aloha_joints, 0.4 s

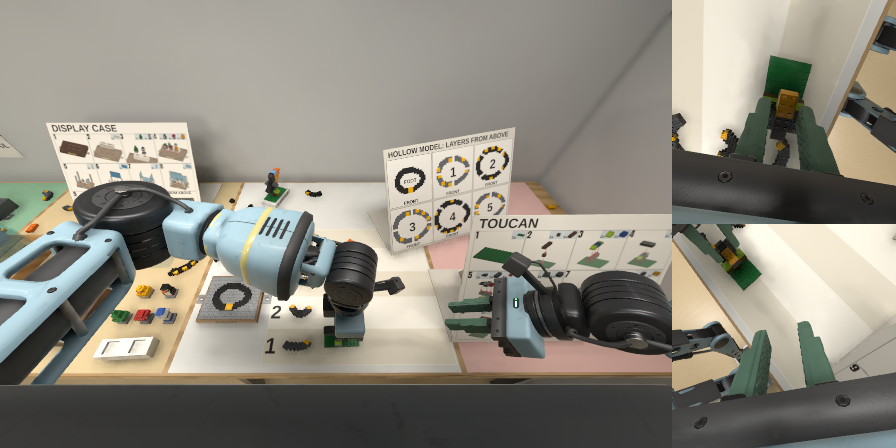R joints 75 87 -81 143 -103 38 -6, 315 -219 153, 26 59 -76, 88 -47 -7, 26. L joints 98 9 -103 110 76 -80 14, 328 -22 77, 0 1 -100, -100 -1 0, 25. Torso joints 470. Base. Head 0 48. Camera 149 0 588, 67 0 -74, 0 -100 0
[1.713, 0.161, -1.798, 1.919, 1.318, -1.404, 0.244, 0.23, 1.305, 1.514, -1.407, 2.503, -1.789, 0.657, -0.111, 0.24, 0.470, 0.000, 0.000, 0.000, -0.001, 0.837]

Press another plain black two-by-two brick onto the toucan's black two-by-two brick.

[1.707, 0.161, -1.801, 1.914, 1.317, -1.400, 0.241, 0.23, 1.335, 1.774, -1.481, 2.421, -1.585, 0.599, -0.334, 0.24, 0.472, 0.000, 0.000, 0.000, 0.000, 0.837]
